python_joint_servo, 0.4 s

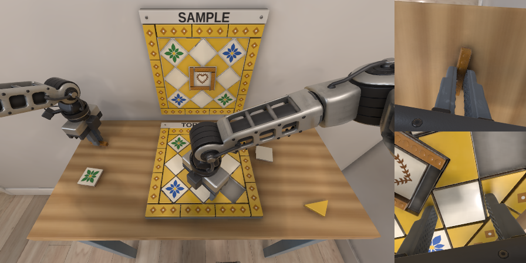R joints 82 18 -111 111 -106 71 -36, 319 -24 34, 0 0 -100, -72 -69 0, 62. L joints 82 49 -109 73 -87 65 -77, 503 344 24, 0 0 -100, 98 -19 0, 11. Torso joints 413. Base. Head -1 49. Camera 118 -2 503, 66 -1 -75, -2 -100 0
right.servo_j([1.431, 0.313, -1.933, 1.943, -1.854, 1.247, -0.631])
right.gripper.move(0.062)
left.servo_j([1.439, 0.856, -1.898, 1.278, -1.527, 1.138, -1.341])
left.gripper.move(0.011)
torso.move(0.413)
base.move(0.000, 0.000, 0.000)
head.move(-0.022, 0.854)

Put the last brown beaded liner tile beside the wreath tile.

right.servo_j([1.451, 0.333, -1.921, 1.974, -1.838, 1.260, -0.624])
right.gripper.move(0.061)
left.servo_j([1.468, 0.870, -1.894, 1.319, -1.532, 1.167, -1.316])
left.gripper.move(0.000)
head.move(-0.022, 0.852)
